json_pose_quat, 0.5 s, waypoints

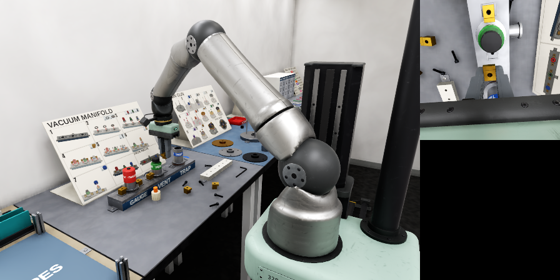R -181 -568 108, 0 0 -100, -1 -100 0, 17. Base. Camera 582 109 494, -81 -50 -31, -53 85 -1
{"arm": {"position": [-0.181, -0.568, 0.108], "rotation": [0.002, -1.000, 0.006, -0.001], "gripper": 0.017}, "base": [0.000, 0.000, 0.000]}

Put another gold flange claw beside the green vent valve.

{"arm": {"position": [-0.173, -0.574, 0.060], "rotation": [-0.001, -1.000, 0.006, 0.001], "gripper": 0.000}}
